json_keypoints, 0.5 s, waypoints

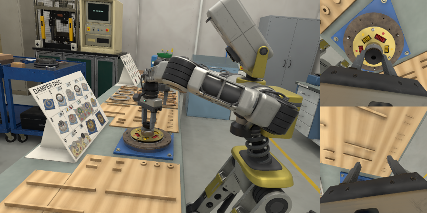R 364 -371 104, 0 0 -100, -91 -42 0, 77. L 410 -93 91, 0 0 -100, 62 -78 0, 47. Base. Camera 412 813 457, -5 -95 -30, -100 3 8
{"right": {"points": [364.2, -370.7, 224.1, 408.4, -350.7, 104.2, 320.5, -390.8, 104.1]}, "left": {"points": [409.6, -93.0, 210.6, 431.0, -118.9, 90.6, 389.2, -66.5, 90.6]}, "base": [0.0, 0.0, 0.000]}

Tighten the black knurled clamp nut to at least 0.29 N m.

{"right": {"points": [364.6, -370.4, 223.8, 408.6, -351.0, 103.7, 320.7, -391.0, 103.9]}, "left": {"points": [409.7, -93.1, 210.2, 398.8, -121.4, 90.1, 421.4, -64.3, 90.3]}, "base": [-0.3, 0.0, 0.000]}
